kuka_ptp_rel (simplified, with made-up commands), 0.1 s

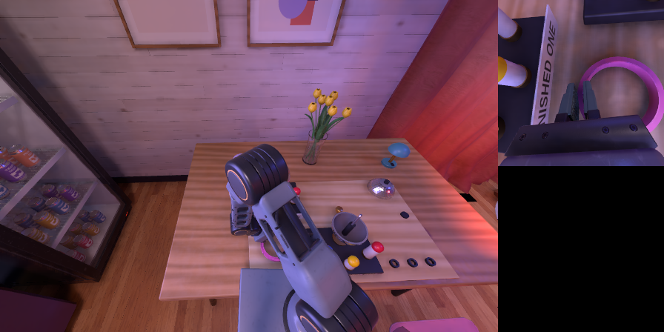R joints -39 47 126 -60 49 -8, 349 74 38, 17 -70 -70, -97 -24 0, 11. Torso joints 498. Base. Camera 20 168 776, 68 1 -73, 2 -100 0

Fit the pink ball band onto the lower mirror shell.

PTP_REL {A1 0.29, A2 -1.62, A3 0.90, A4 0.27, A5 0.32, A6 -0.84}
GRIP(0.1)
